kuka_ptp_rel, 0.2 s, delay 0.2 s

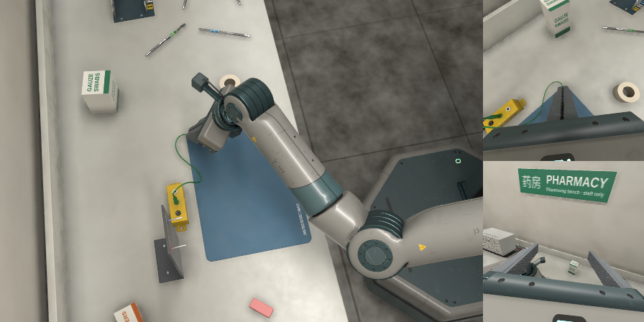R joints 54 52 -9 143 -126 87 42, 583 -280 411, 93 29 -22, 30 -95 -3, 128. L joints 61 -2 -57 76 36 -82 25, 744 -150 30, 44 -29 -85, -56 -83 0, 3. Torso joints 682. Camera 712 423 1102, -5 -41 -91, -98 19 -3

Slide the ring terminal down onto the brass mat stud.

L: PTP_REL {A1 -0.24, A2 -0.02, A3 -0.10, A4 -0.19, A5 -0.17, A6 0.32, A7 -0.07}
L: GRIP(0.0)
